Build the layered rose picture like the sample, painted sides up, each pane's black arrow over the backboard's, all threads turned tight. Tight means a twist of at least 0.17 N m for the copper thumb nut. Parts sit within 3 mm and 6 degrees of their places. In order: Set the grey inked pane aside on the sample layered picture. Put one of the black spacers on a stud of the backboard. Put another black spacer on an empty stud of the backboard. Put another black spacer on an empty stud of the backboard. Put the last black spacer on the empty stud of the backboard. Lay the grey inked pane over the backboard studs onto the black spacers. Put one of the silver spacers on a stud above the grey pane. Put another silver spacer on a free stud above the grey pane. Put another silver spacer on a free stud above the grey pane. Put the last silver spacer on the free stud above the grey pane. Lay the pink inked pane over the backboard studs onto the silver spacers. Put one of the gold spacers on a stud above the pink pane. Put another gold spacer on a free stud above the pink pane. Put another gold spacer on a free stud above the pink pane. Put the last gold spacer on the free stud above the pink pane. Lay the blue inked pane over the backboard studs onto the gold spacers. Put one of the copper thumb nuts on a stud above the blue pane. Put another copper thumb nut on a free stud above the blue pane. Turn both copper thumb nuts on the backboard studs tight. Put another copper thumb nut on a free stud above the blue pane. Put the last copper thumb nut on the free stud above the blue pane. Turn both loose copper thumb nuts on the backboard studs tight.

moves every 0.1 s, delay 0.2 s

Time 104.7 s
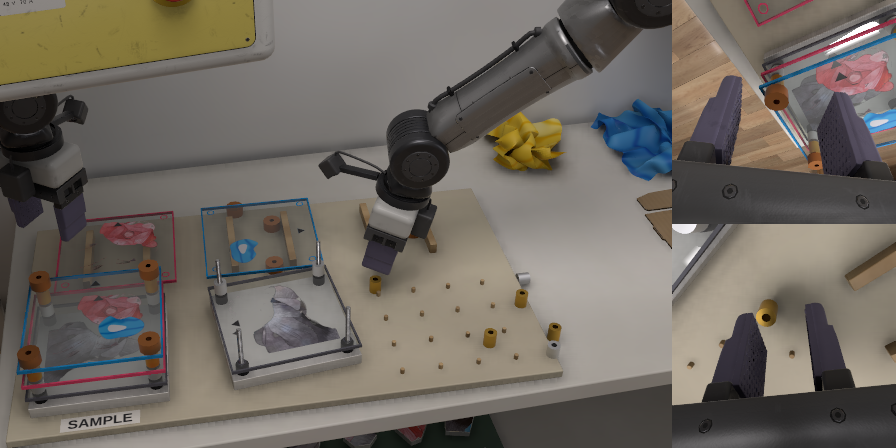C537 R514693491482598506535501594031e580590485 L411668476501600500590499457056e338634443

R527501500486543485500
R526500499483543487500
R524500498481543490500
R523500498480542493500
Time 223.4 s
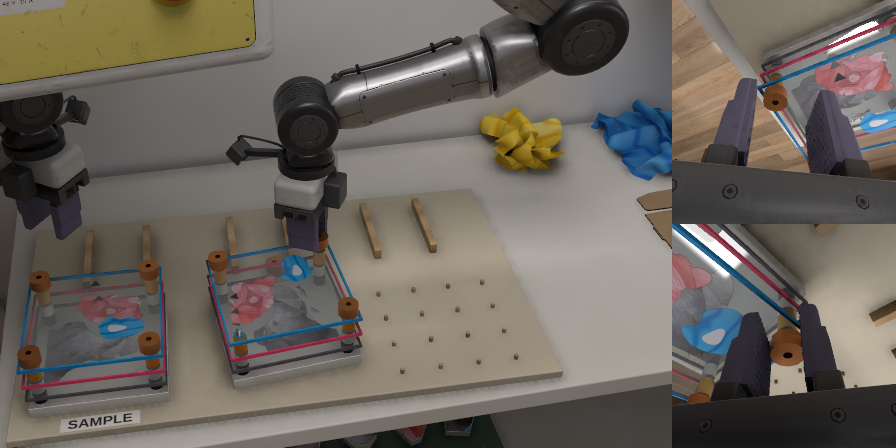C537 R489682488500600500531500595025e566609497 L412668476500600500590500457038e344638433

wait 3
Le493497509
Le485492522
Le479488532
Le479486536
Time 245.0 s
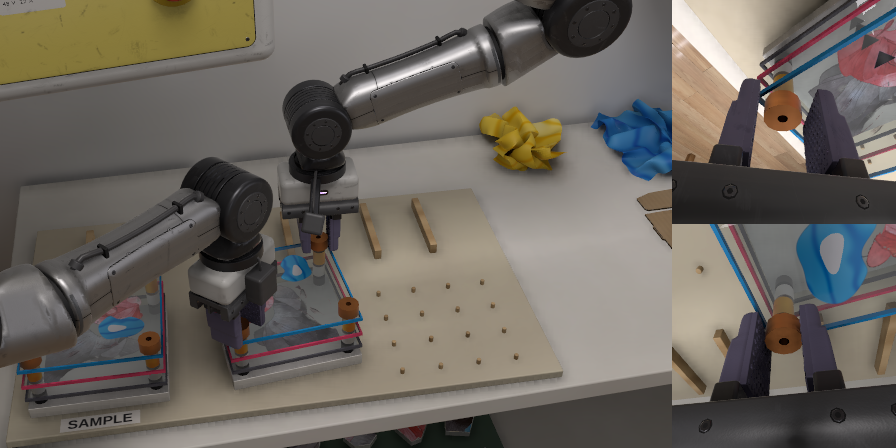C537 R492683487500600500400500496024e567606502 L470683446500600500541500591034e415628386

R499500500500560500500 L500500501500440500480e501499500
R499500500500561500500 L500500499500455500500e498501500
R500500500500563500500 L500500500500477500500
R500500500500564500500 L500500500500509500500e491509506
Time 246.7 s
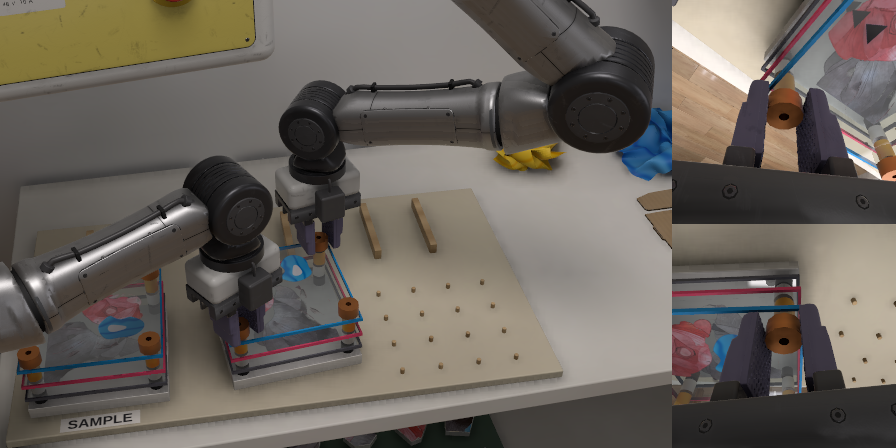C537 R492683487500600500591500542024e566613461 L470683446500600500572500569024e401640401

R499500500500563500500 L500500501500564500500
R499500500500564500500 L500500501500564500500e481512550
R499500500500564500500 L500500501501564499500
R499500500500564500500e447507444 L500500501501565499500
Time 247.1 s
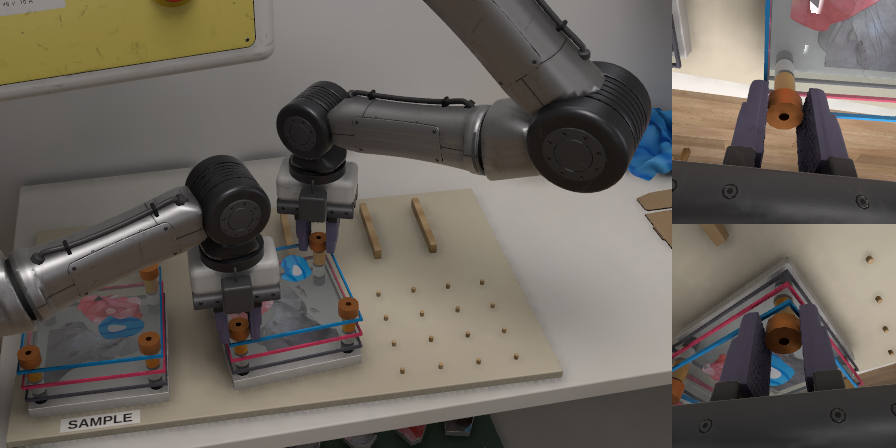C537 R492683487500600500597500476024e558616443 L470683446500600500600500508024e395644414

R499500500500564500510 L501500501500565500500
R499500500500548500500 L501500501500565500500e494499554
R499500500500524500500 L501500501500564500500
R499500500500491500500 L501500501500565500500
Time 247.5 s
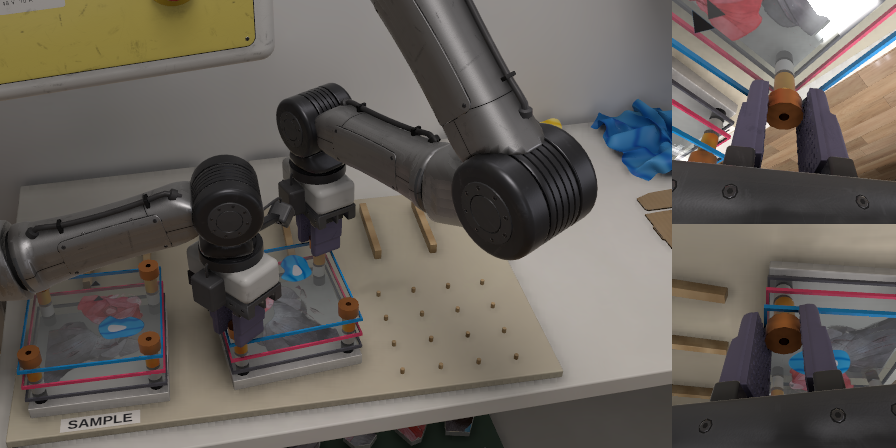C537 R492683487500600500541500409024e537619421 L470683446500600500568500427024e389647434

R499500500500461500500e542497529 L501500501500565500500e502489555
R499500500500442500500 L501500501500565499500
R500500501500436500500 L501500500500564499500
R500500500500436501500e551492560 L501500500500564499500
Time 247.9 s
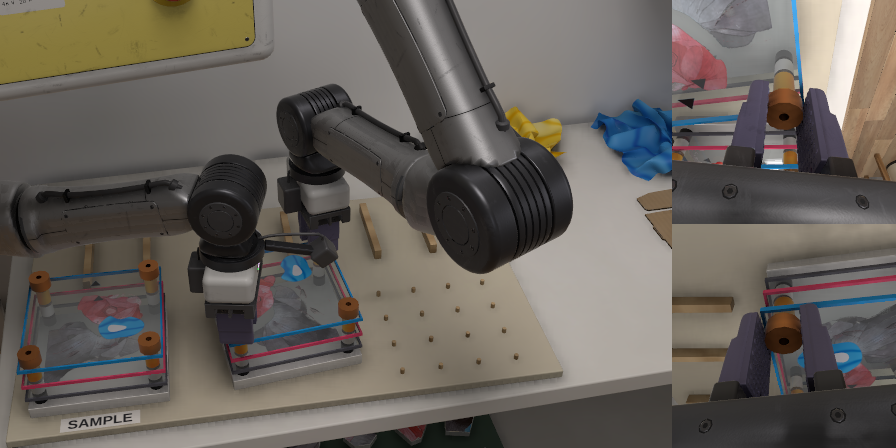C537 R492683486500600500553500415034e544618426 L470683446500600500475499403024e390643461

R500499500500438501500 L500500500501563500500e510485534
R501499500500439500500 L500500500501562500500e506492516
R500500500500439500500 L500500500500562500500e502497504
R499500501499439500500 L500500500500550500510e500501499
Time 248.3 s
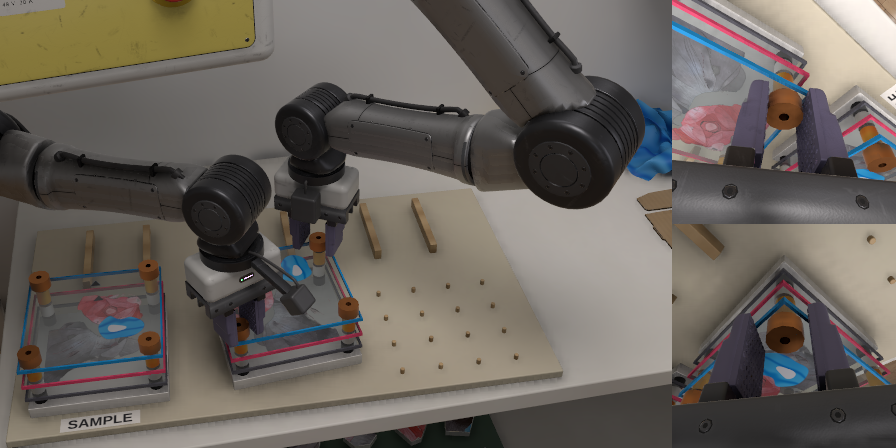C537 R492683487500600501597500476034e558615444 L470683446500600500414500448024e393638474

R500500501499438500500 L500500500500528500500
R500500500500437500500 L500500500500498500500
R500500500500436500500 L500500500500466500500
R499500500500436500500 L500500500500445500500
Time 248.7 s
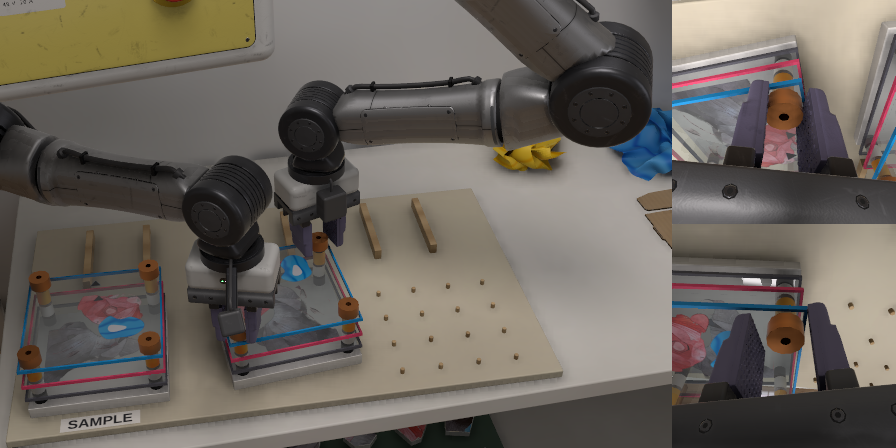C537 R492683487500600500581500559034e567612466 L470683446500600500401500513024e393637475

R500500500499437500500 L500500499500437500500
R500500500499437500500 L500500500500436500500
R500500500500437500500 L500500500500437500500
R499500500500436500500 L500500500500437500500
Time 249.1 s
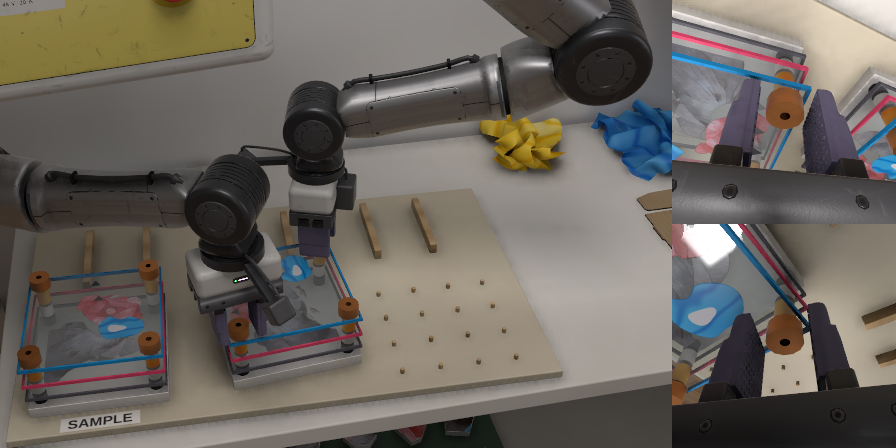C537 R492683487500600500504500600034e569610482 L470683446500600500412500452034e390643461

R500500500500436500500 L500500499500437500500
R500500500500436500500 L500500500501436500500
R500500500500437500500 L500500500501436500500
R500500500500437500500 L500500500500437500500
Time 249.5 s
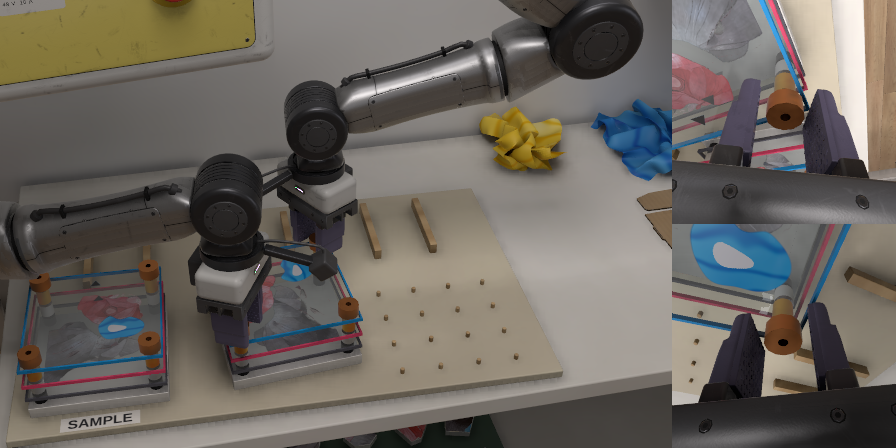C537 R492683487500600500418500557034e568607496 L470683446500600499494499400034e390647434

R500500500500437500500 L500500500500437500500
R500500500500436500500 L501500500500437500500
R500500500500436500500 L500500499500437500500e519487456
R500500500500448500480 L500500500500437500500
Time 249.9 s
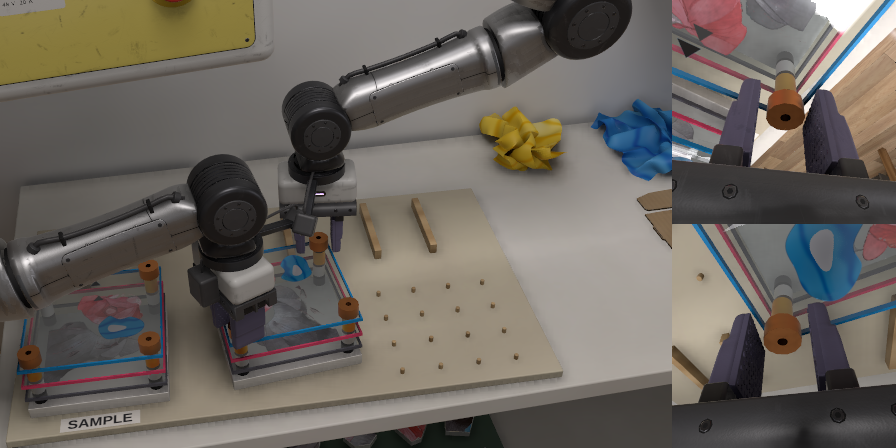C537 R492683487500600500404500471034e566606504 L470683446500600500575499433034e395644413

R500500500500471500500 L500499501501436501500
R500500499499502500500 L501499500500437501500e526479463
R500500499499534500500 L501500499500437500500
R500500500500555500500 L500500501501437500500e528476469
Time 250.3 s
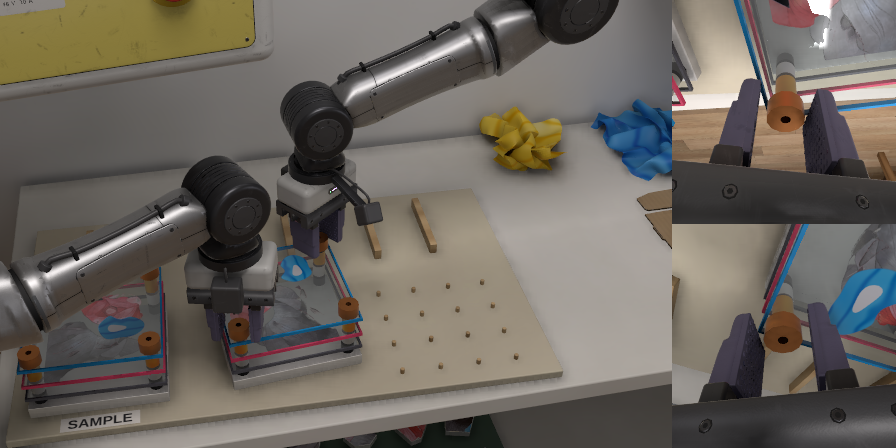C537 R492683487500600501436500423033e564605508 L470683446500600500600500506034e402639400

R500500499500563500500 L501500499501437500500
R499500499500564500500 L501499500501437500500e531473476
R499500499500563500500 L500499499500438500500e522480484
R499500499500562500500 L499500500500439500500e509492494
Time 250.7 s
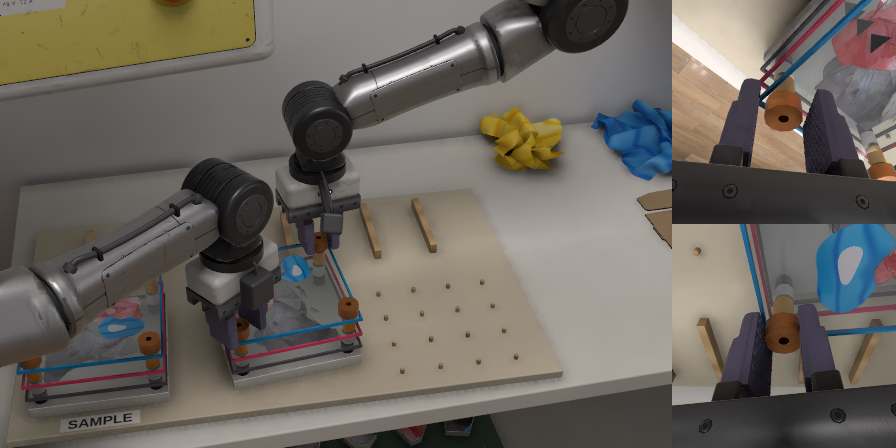C537 R492683487500600500401500486023e567606501 L470683446500600500549500587034e417626385

R499500499500562500500 L499500501500439500500e503498499
R499500499500562500500 L500500500500447500480e501499500
R499500499500563500500 L500500499500468500500
R499500499500563500500 L500500500500496500500e496503503
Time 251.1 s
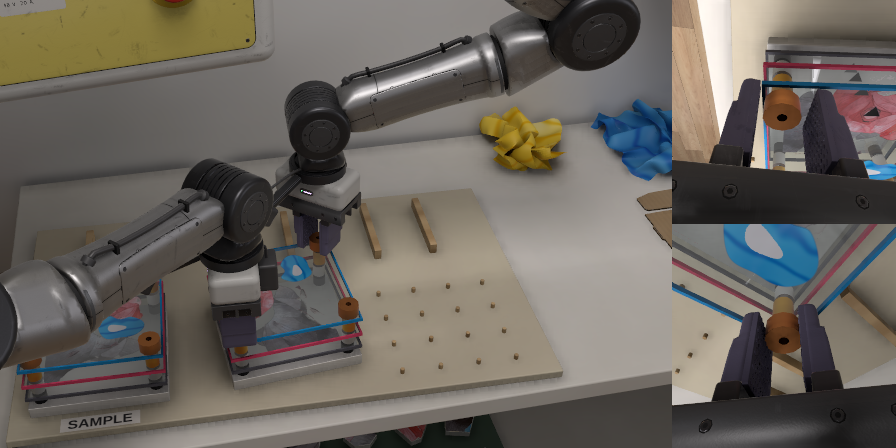C537 R492683487500600500418500558023e568608495 L470683446500600500476500597034e419624383

R499500499500564500500 L500500500500528500500e484515511
R499500500500564500500 L500500500500551500500
R499500500500564500500 L499500501500562500500e469528526
R499500500500565500500 L499500501501565500500
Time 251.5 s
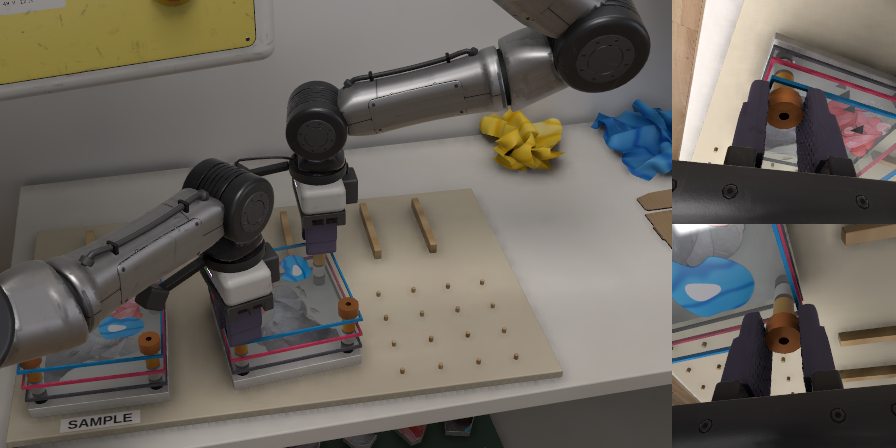C537 R492683487500600500493500600023e569609484 L470683446500600500464500593023e417626384

R499500500500565500500 L499500501501565500500e469526534
R499500500500564500500e490508450 L500500501500565500500
R499500500500564500500 L500500501500565500500
R499500500500564500500 L500500501500565500500e476519543
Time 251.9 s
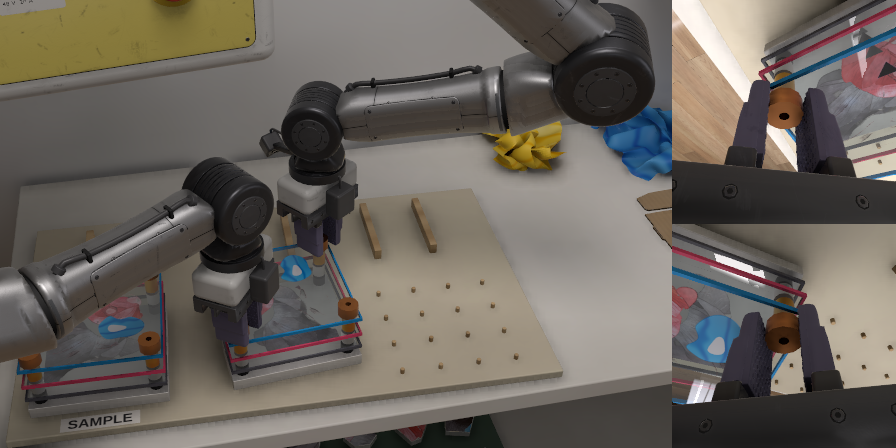C537 R492683487500600500574500567023e568612470 L470683446500600500548500588023e405636396

R499500500500564500500 L500500501501564500500
R499500500500564500500 L500500501500564500500e480514548
R500500500500565500500 L500500501500565500500
R500500500500565500500 L500500501500565499500
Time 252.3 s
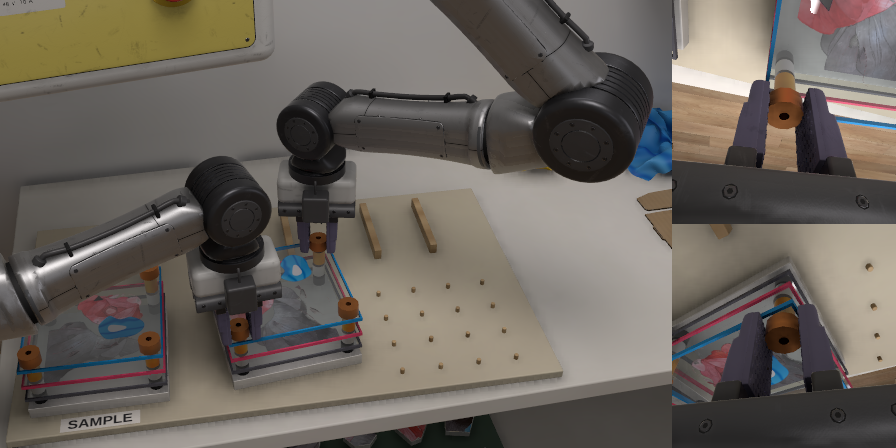C537 R492683487500600500599500485023e560615447 L470683446500600500599500517023e396644412

R500500500500564500500e443507445 L501500501500565499500e488504553
R500500500500556500500 L501500501500557499500
R500500500500535500500 L501500501500535500500
hold
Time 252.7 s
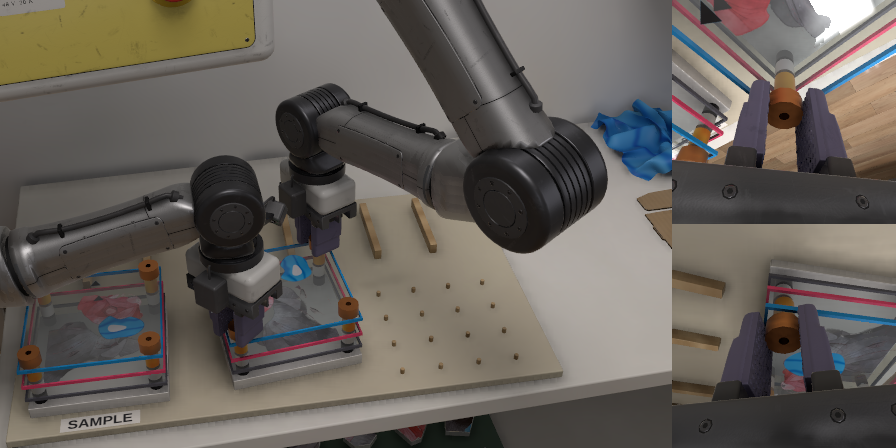C537 R492683487500600500550500413023e541619424 L470683446500600500575500434023e390647432

L501500501500503499500
hold
hold
R500500500500500500512 L501500501500525500500
